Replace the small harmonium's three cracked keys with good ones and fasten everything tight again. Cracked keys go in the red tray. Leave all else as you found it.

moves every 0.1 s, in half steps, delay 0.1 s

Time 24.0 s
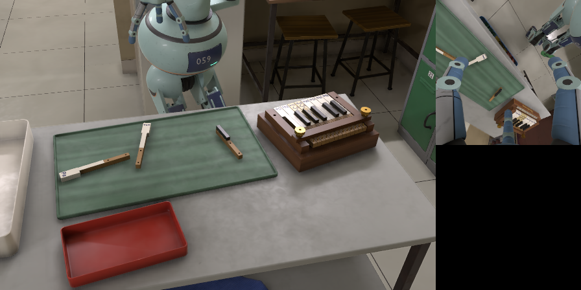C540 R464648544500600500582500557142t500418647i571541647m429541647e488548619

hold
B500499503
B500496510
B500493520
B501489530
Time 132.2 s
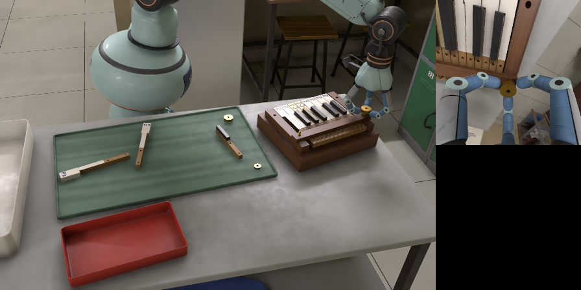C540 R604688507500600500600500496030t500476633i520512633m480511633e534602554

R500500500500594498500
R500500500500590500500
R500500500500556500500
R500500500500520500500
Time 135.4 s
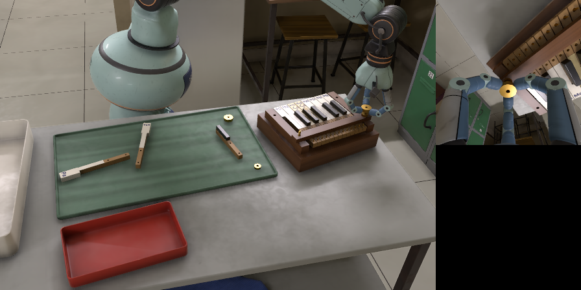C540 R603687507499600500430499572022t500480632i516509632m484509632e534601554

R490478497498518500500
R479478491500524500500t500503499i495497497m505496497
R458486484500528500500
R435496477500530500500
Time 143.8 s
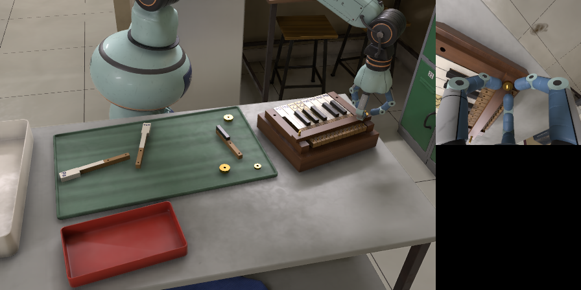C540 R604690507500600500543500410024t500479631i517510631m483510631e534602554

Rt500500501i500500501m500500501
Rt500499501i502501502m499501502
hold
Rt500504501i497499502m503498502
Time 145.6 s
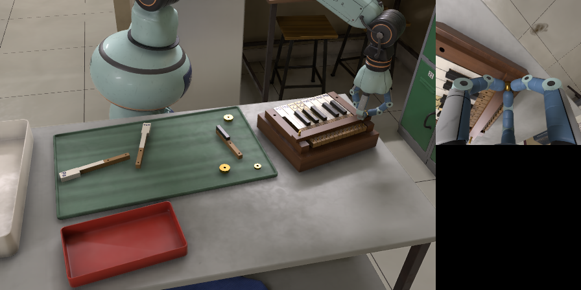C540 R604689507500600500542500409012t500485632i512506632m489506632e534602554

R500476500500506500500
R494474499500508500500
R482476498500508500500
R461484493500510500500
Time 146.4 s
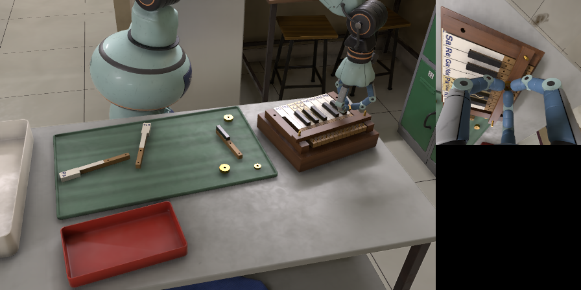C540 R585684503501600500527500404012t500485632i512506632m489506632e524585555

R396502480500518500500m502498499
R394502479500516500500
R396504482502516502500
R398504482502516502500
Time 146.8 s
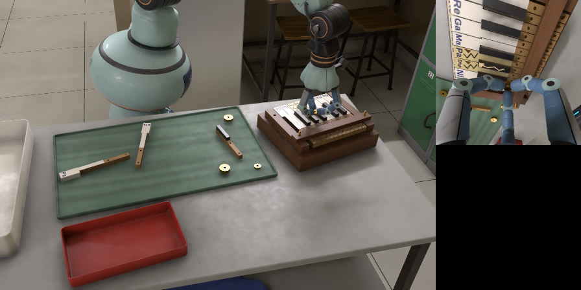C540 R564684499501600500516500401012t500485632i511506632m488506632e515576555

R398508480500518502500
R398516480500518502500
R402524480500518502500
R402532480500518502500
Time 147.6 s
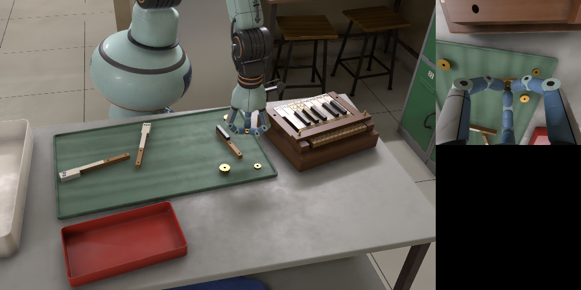C540 R520694491501600500489500401012t500485632i511506632m488506632e499569548

R408538481500518502500
R423538485500516500500
R443540490500514500500
R469536494500510502500
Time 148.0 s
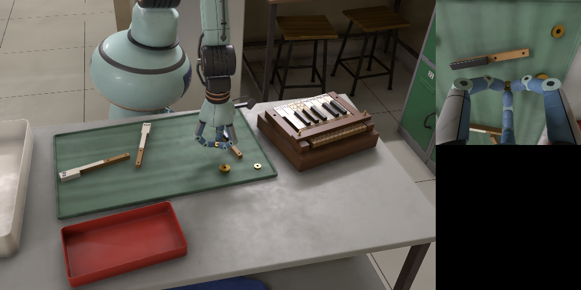C540 R502703488501600500477500403012t500485632i511506632m488506632e493571541

R490530499500508502500
R498520500
R500514500498504500500i498497499m503498498
hold
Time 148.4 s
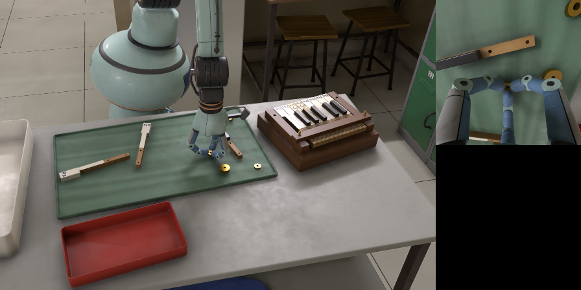C540 R499709487500600500471500404012t500485632i511506632m488506632e492574537

hold
hold
Rt500501499i499499499m502499499
Rt500501500i500500499m500500501
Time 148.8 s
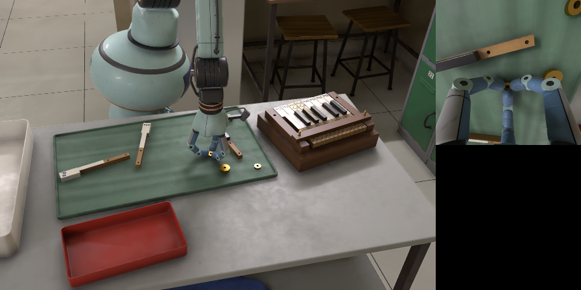C540 R499709487500600500471500404011t500485632i512506633m488506632e492575537

Rt500498500i502501500m498501500
Rt500495500i504502500m496502500
Ri506504500m495503499
Rm496503500
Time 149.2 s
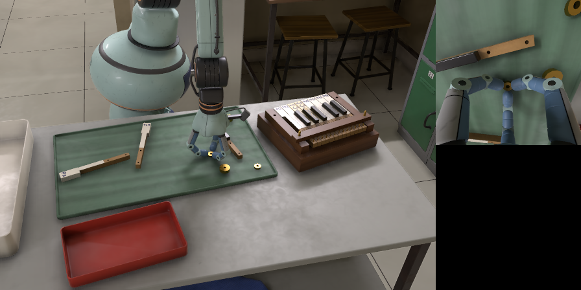C540 R499709487500600499471500404017t500481632i514507632m486507632e492575537

hold
Rt500500501
hold
R500502500m499501500
hold
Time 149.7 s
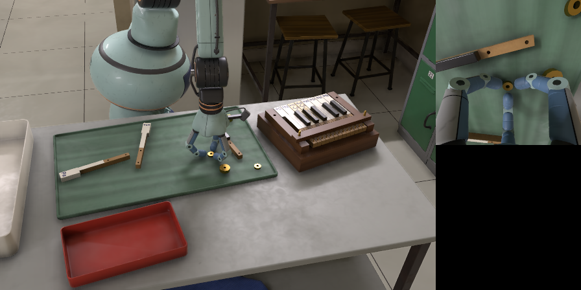C540 R499709487500600500471500404024t500480633i518510632m483509632e492575537

R500500500
hold
R500492500t500491500i508505501m492505501
R500482500
R508468501500498500500m494504500
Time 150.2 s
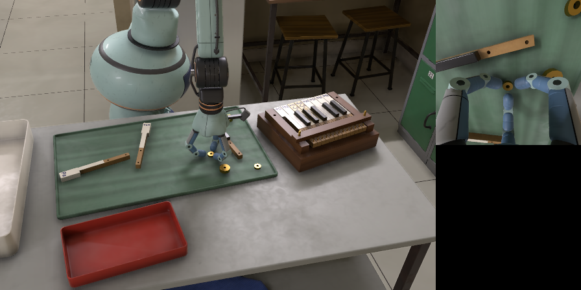C540 R499708487500600499471500404033t500475633i521512633m479512633e492573538

R520458503500494500500i503502500
R542456504500488500500
R566460505502482500500
R582462505502478500500
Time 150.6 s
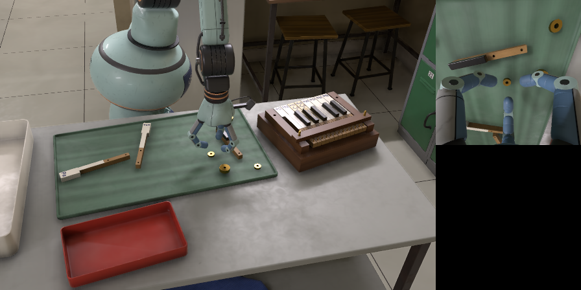C540 R504700488500600499475499403042t500471633i526515633m475515633e493570542

R592460507500476500500
R594458509500476500500
R594458509500476500500
R594462507500474498500
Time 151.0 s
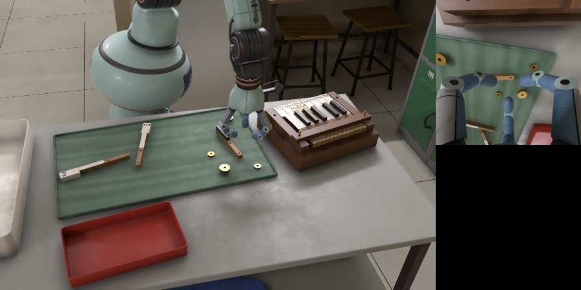C540 R524692489500600500493500400043t500471633i526515633m475515633e499569548

R598468505500474498500
R596478507500474500500
R600484508500472500500
R602492508500472498500
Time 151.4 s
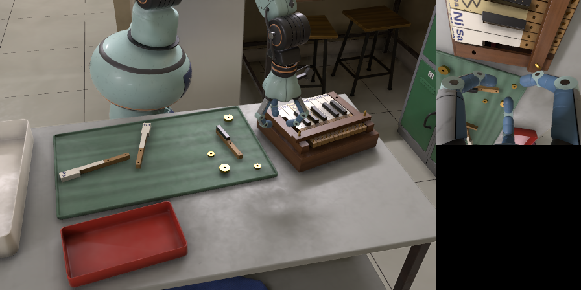C540 R547684491499600500515500401043t500471633i526515633m475515633e509573551

R602500508500472498500
R594504507500476500500
R586506508500478500500
R570508506500480498500
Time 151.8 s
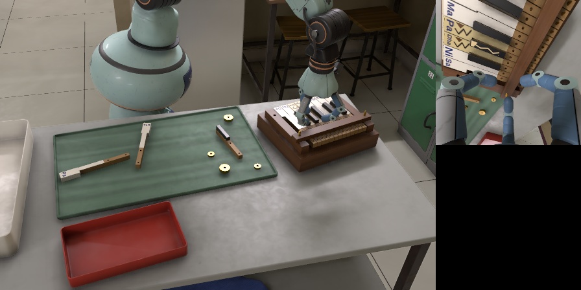C540 R569684493499600500534500406043t500471633i526515633m475515633e518582550

R554506503500486498500
R532504502500492498500
R514502502
hold
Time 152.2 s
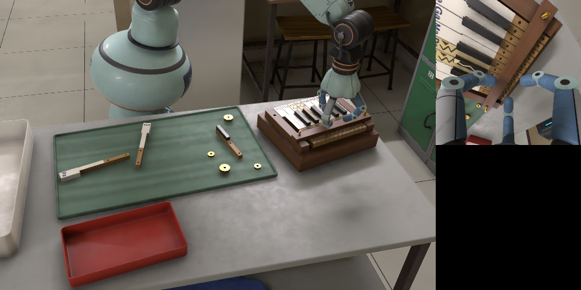C540 R579685493500600500543500410043t500471633i526515633m475515633e522587549

hold
hold
hold
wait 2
R500514500
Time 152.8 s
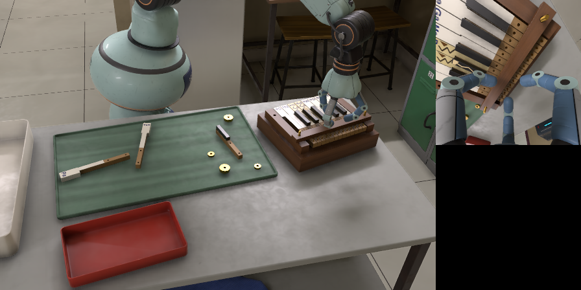C540 R579685493500600500543500410043t500471633i526515633m475515633e522587549

R500528500
R500530500
R500524500
R500518500
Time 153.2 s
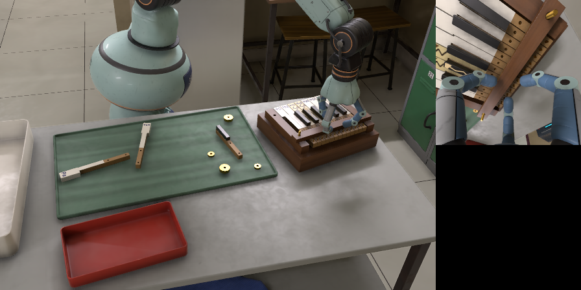C540 R579691493500600500543500410043t500471633i526515633m475515633e523590548

R500512500
R500506500
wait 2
Rt500507500i496498500m504497500
hold
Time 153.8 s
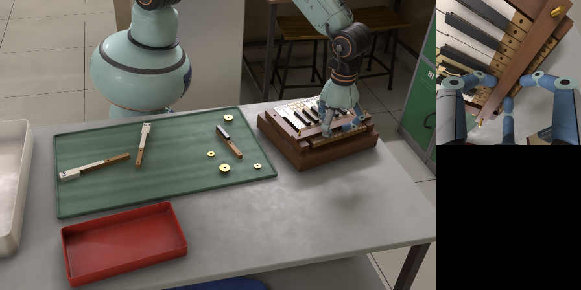C540 R579692493500600500543500410042t500471633i526515633m475515633e523591548

Ri496498500m504497500
Rt500499499i496497500m500500499
Rt500498499i496497500m500500499
R500502500t500500499i499500500m501499499
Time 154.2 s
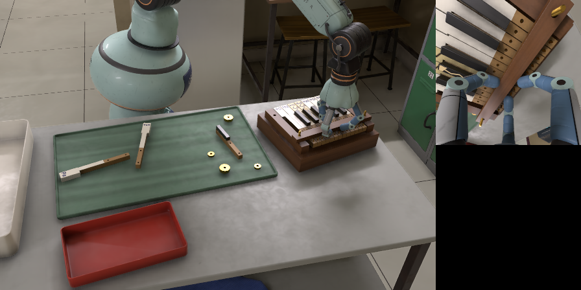C540 R579692493500600500543500410035t500475633i521512633m477514633e523590548

Rt500503498i498499498m505497498
Rt500505498i496498497m507495497
Ri496497497
Rm507495497
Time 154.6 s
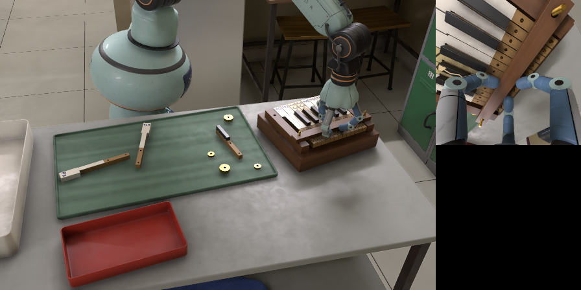C540 R579693493500600500543500410032t500475632i518511631m477514632e523590548

Rt500504498i499497499
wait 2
R502492502
R502484502
R500476502t500505499i498496499
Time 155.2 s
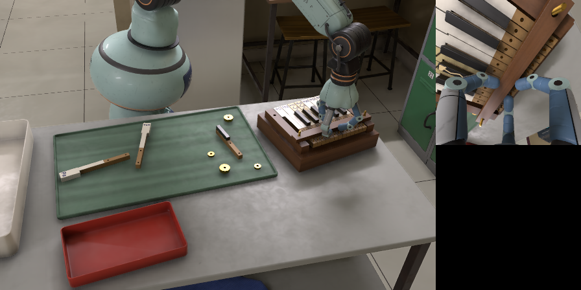C540 R579692493500600500543500410029t500476632i517511631m480512631e523590548

R500474500t500504499i500497500m500498500
R500472500
R500468500
R500464500i500496499
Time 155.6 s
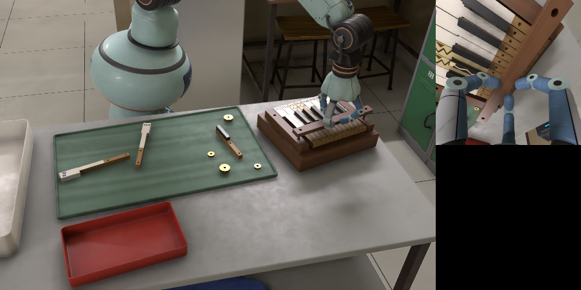C540 R579686494500600500543500410028t500476633i517511632m482512631e522587550

R496464499500498500500
R480476501500494500500
R459490502500490500500
R435504503500482500500
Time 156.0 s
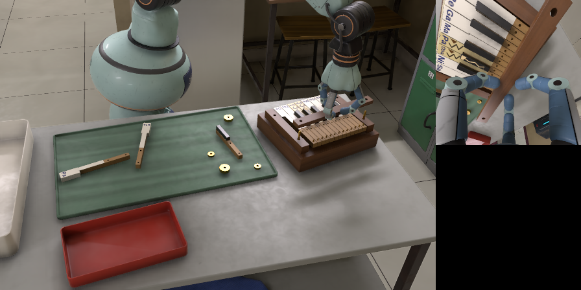C540 R577679494501600500545500411028t500476633i518511632m482512631e520583551

R415510504500476500500
R402514507500474502500
R396518508500474502500t500505498i500496499m500496499
R394518508502472500500i499495498m501496498
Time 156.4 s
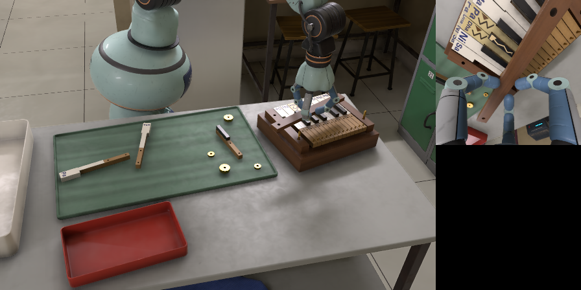C540 R560681495501600500559499419028t500476633i518511632m482512631e512574553

R396516506502472500500
R394518506500472502500
R396518508500472502500
R394520508500470502500m500496499
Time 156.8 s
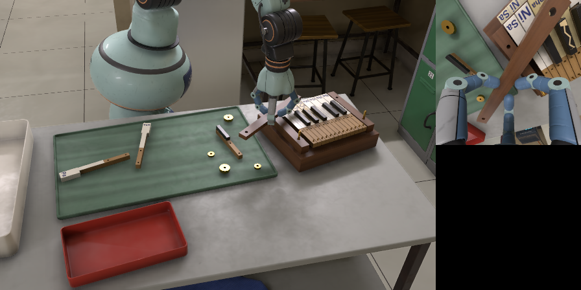C540 R533686496501600500577499436028t500476633i518511632m482511631e500565554

R396522506500472502500
R400528504500474502500
R400538504500472502500
R402544507500472500500
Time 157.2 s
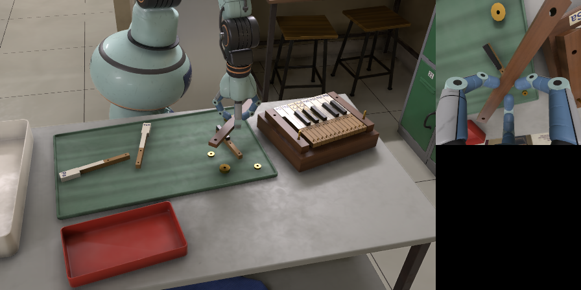C540 R511692498501600500589499454028t500476633i518511632m482511631e493563552

R408544506502476500500
R425546504500480502500
R445548505500484502500
R471540504500492502500
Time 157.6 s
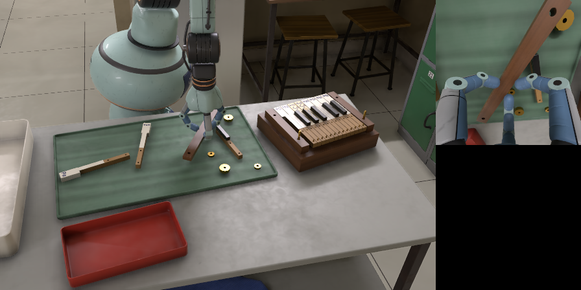C540 R493701499501600500595499468028t500476633i518511632m482511631e488565546

R488532500t500504498i500496499m499496499
R498522500i500497499m499497500
R500514500
hold
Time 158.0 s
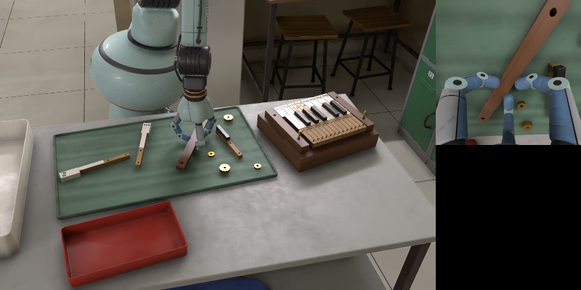C540 R489708499500600500596500472028t500476633i518511632m482511631e488569541

hold
R502502500i500496499m500497499
Rt500505498m501496499
Rt500504498i499497499m501497499
R500502500t500501500i500499500m500499500
Rt500499500i501501500m499501500
Rt500497500i503502500m497502500
Rt500496500i504502500m496502500
hold
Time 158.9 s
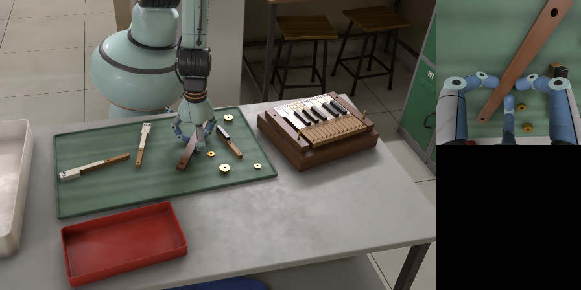C540 R489709499500600500596500472032t500473633i519512631m481512631e488569541

Rt500499500i503502501m497501501
Ri503501501
Rm498501501
Rt500501500
hold
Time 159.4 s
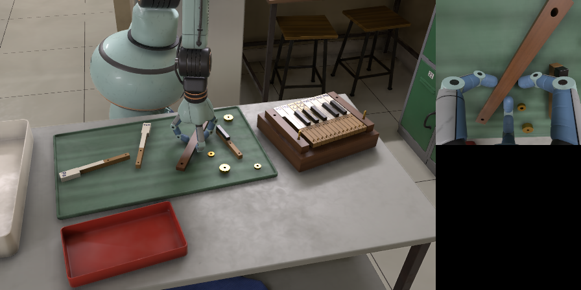C540 R489709499500600500596500472039t500472633i523513632m477514632e488569541

hold
R500486500
R502472500
R513464506500502500500
R531460510498506498500
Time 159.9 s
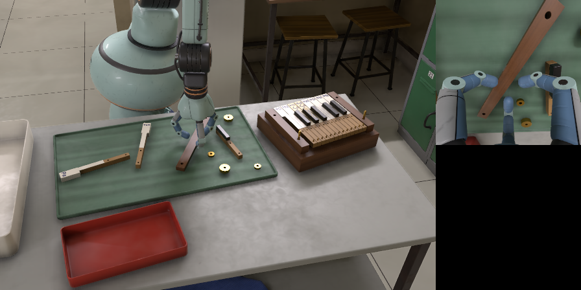C540 R491704500500600500596500471039t500472633i523513632m476514632e488566544

R556462518496518497500
R577466525494530497500
R589468526493534495500
R595468529493534493500
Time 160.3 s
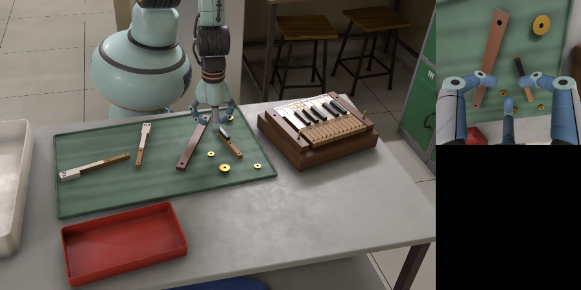C540 R504697504502600496590497456039t500472633i523513632m476514632e491562552

R597468529495534493500
R599470530495536493500
R601478530493536491500
R601486532493536491500
